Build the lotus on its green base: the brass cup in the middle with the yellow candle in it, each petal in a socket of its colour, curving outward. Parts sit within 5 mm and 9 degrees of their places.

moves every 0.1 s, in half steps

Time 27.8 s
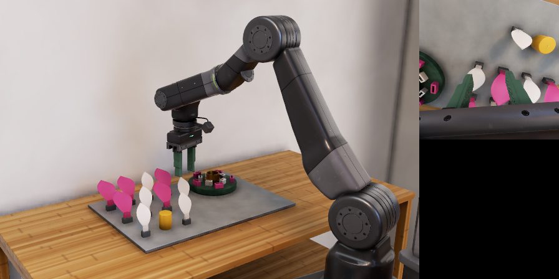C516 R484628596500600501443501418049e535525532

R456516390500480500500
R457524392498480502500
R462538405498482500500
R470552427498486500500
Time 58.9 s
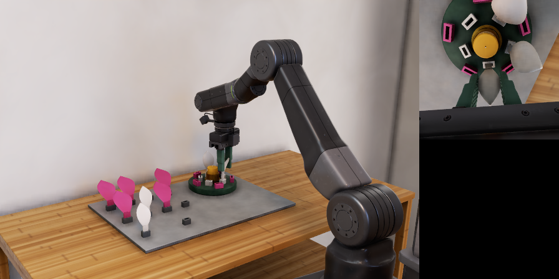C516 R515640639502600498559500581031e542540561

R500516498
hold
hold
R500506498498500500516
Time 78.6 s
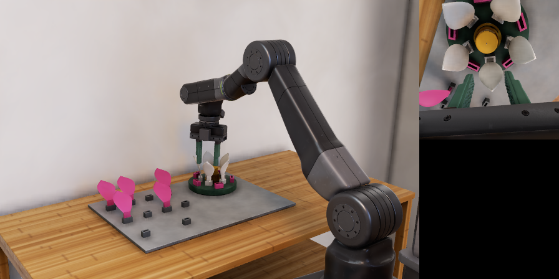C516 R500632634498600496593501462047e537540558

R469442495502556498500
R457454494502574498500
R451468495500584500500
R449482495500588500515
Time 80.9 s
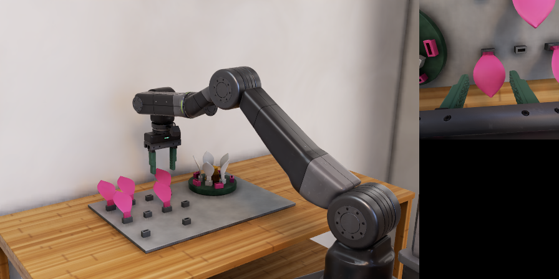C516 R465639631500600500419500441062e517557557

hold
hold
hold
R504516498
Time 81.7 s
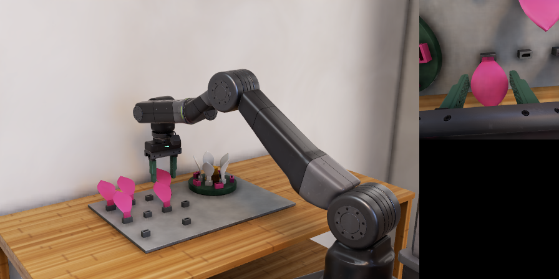C516 R465646630500600500419500441061e516559558

hold
hold
R502496500
R502482500
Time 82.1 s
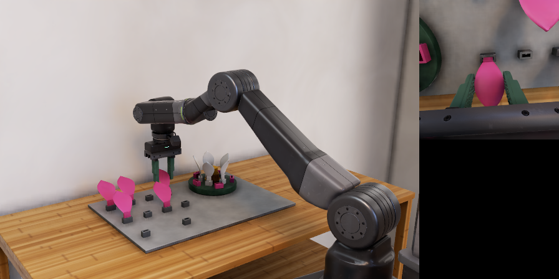C516 R465646630500600500419500441042e516559558

R504464500
R504438502500502500500
R508416503500504500500
R521398512500510500500
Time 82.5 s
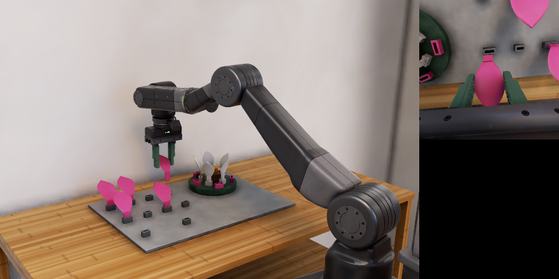C516 R466631631500600500418500443042e518555557

R537392524500520500500
R556404540502532502500
R574424555502542502500
R587450565502548500500
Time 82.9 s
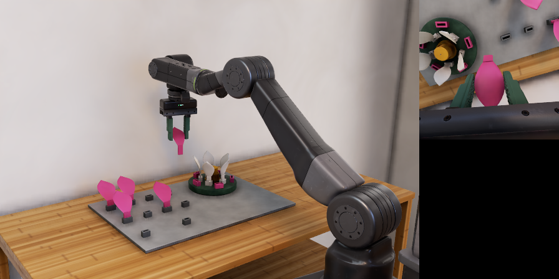C516 R477614639499600501408500462042e525550559

R594472571502554500500
R598488572502556500500
R600500574502556500500
R596520570502554500500
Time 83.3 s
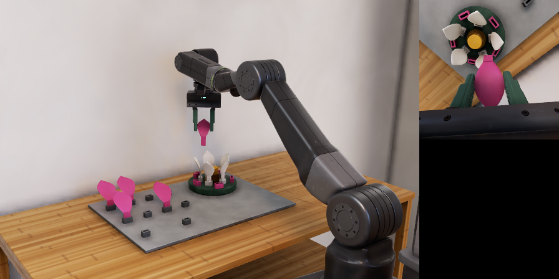C516 R500611657500600502400500507042e534553568

R587538563502550500500
R565558548502536500500
R541572530502522500500
R519562512502512500500
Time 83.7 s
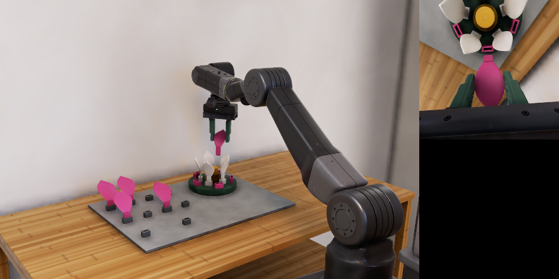C516 R512625667501600503405500531042e539559576

R506540501
R502518498
R500506498
hold
hold
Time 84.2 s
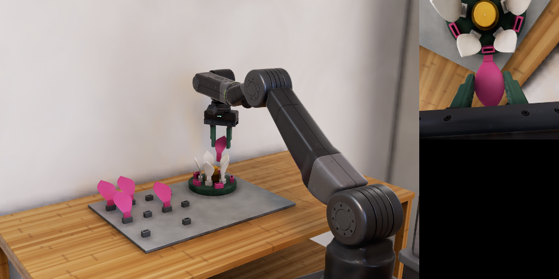C516 R512629667501600504405500532042e540560577

hold
hold
hold
R500498496
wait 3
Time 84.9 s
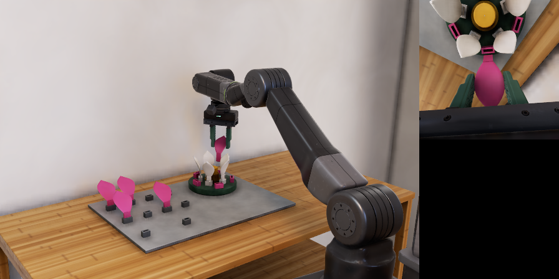C516 R512629666501600504405500532042e540560576

R500514496
R499528494502498498500
R499534494
R500528496
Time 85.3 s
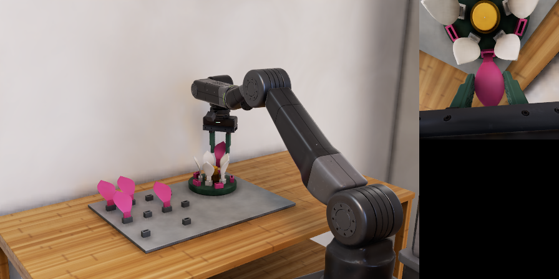C516 R512634666502600504405501531042e539560576

R502522500
R502518500
R502516498
R500518496
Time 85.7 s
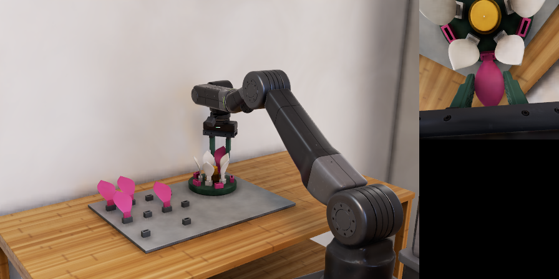C516 R512638666502600504405500531042e539561577

R500520498
R500520498
R500514498
hold
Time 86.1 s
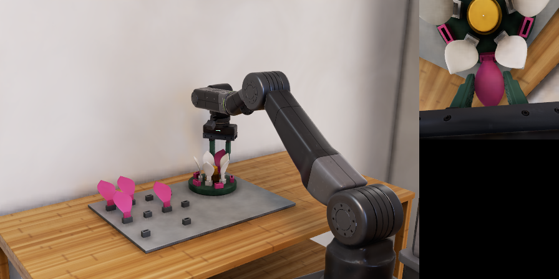C516 R512641666502600505405500531042e538562577

hold
R500506496500500500519
hold
hold
hold
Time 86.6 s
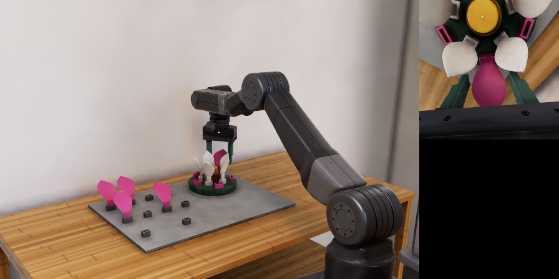C516 R512642666502600505405501531061e538562577

hold
hold
R502490498
R502476498
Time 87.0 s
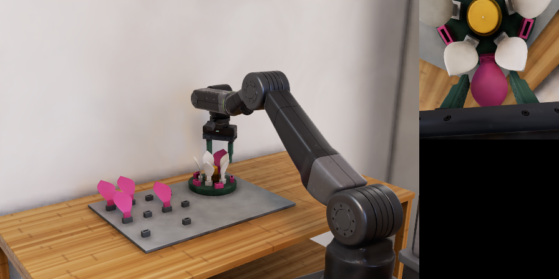C516 R512641666502600505405501531061e538562577

R499452494
R493430487500496500500
R481418468500488500500
R464418443498478502500
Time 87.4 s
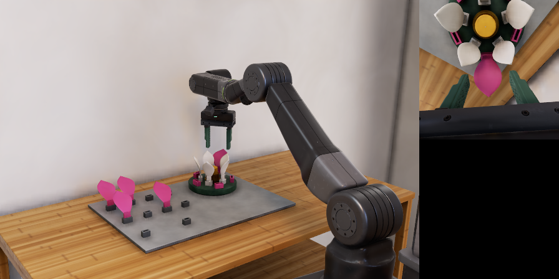C516 R510628663502600505404500527061e539556573

R450432423498468500500
R440452410498464500500
R434472402498460500500
R433484398498460500500
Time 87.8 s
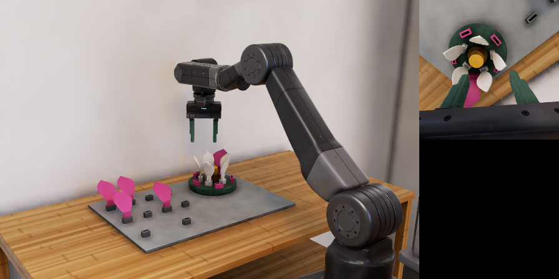C516 R495617642500600504400500497061e536542560

R435492398496460500500
R435498398496458500500
R435506400498458500500
R435512400498460500500
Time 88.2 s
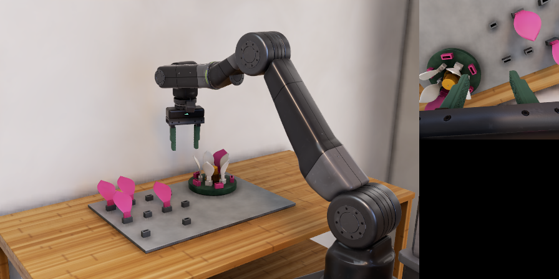C516 R481618620499600502406500467061e532534547

R438526404498462500500
R442544407498464498500
R452560423498468498500
R464574443498478500500
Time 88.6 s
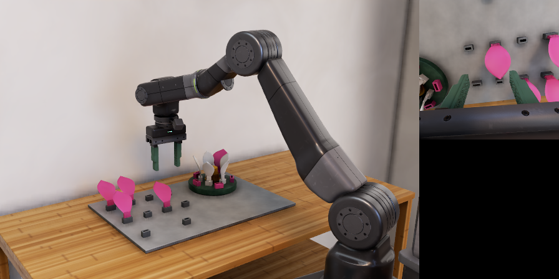C516 R469628602500600501417501444061e526533538

R481572468498488502500
R494554484
R502530496500498500500
hold
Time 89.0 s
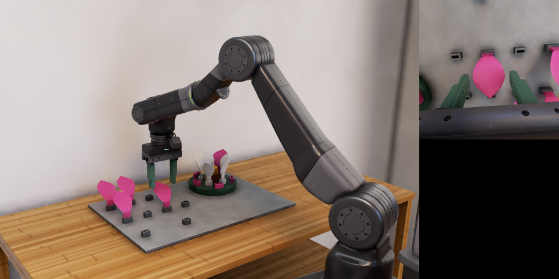C516 R467639599500600500419500441061e522536538

hold
R502498500
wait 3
R504498502
hold
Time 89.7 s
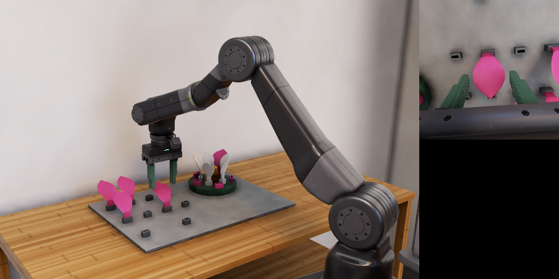C516 R467639599500600500419500441061e522536538

hold
hold
R504516500
R504534500
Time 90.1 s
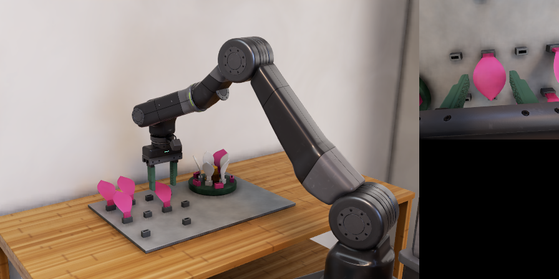C516 R467642600500600500419500441061e522537539

R502536500
R502524498500500500479
R502512498
hold
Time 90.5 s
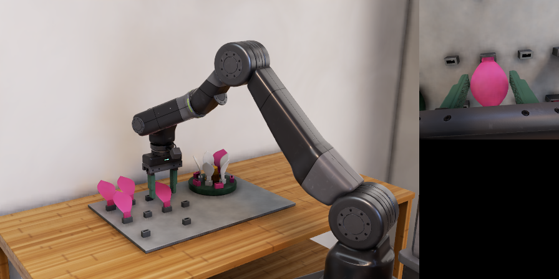C516 R467646599500600500419500441054e520539540

hold
hold
hold
R502494500
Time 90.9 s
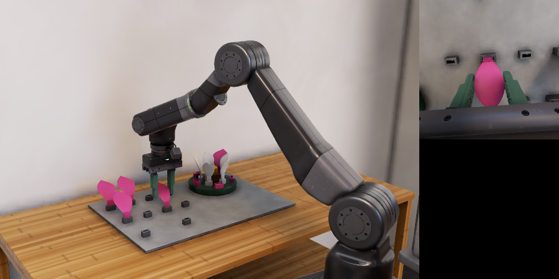C516 R467646599500600500419500441043e520539540

R502482500
R504466500
R506442501500502502500
R508420503500506502500
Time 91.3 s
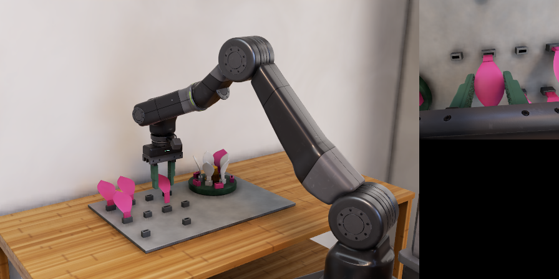C516 R468637600500600500419500442043e522536539

R519402512500518500500
R533396523500534500500
R552404539500552500500
R567418549500568500500
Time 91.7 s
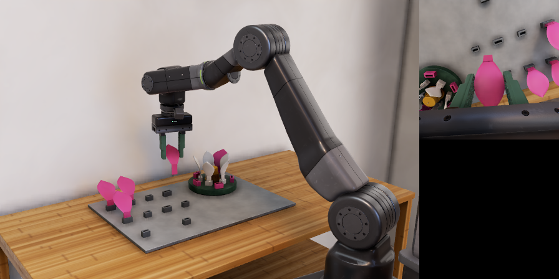C516 R474619605500600500407500463043e530530537

R578440558502580500500
R583460562502586500500
R585476564502590500500
R587488565502590500500
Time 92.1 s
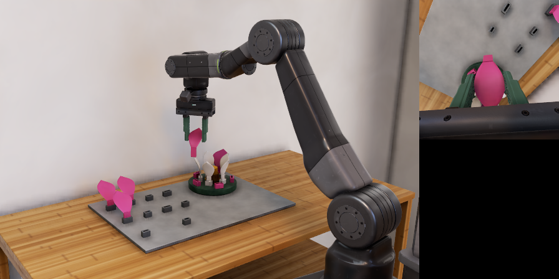C516 R493609620500600502406500533043e539527541

R587494565502590500500
R587498565502590498500
R587504563500590498500
R585512564502590498500
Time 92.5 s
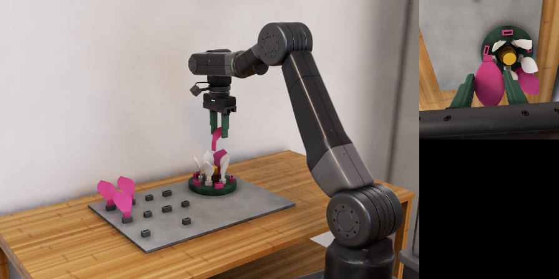C516 R512609634502600501447500585043e545529549

R583528560502586498500
R574546553502578498500
R556564538500558500500
R535572525500538500500
